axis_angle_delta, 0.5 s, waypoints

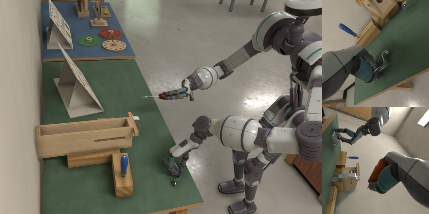R 704 -30 999, 98 16 -14, -7 85 52, 36, tips 26 30 154, 30 87 155, 5 85 154. L 718 326 824, -2 26 -97, -99 -12 -1, 8, tips 22 -44 154, 29 -73 155, 6 -71 155. Base. Camera 1146 1197 1888, -26 -76 -60, -97 23 13

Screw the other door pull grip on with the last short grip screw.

right position: 0.0 0.0 0.1; rotation: -1.00 -0.07 -0.04 0.4; gripper: 2.0; thumb: 0.1 2.8 -0.8; index: -0.1 -1.8 -0.5; middle: 0.0 -0.7 -0.3
left position: -0.1 0.0 -0.2; rotation: -0.63 0.71 0.32 0.6; gripper: 0.0; thumb: 0.2 -2.3 -0.8; index: 0.0 1.7 -0.6; middle: 0.0 0.8 -0.3
base: 0.0 0.0 0.0
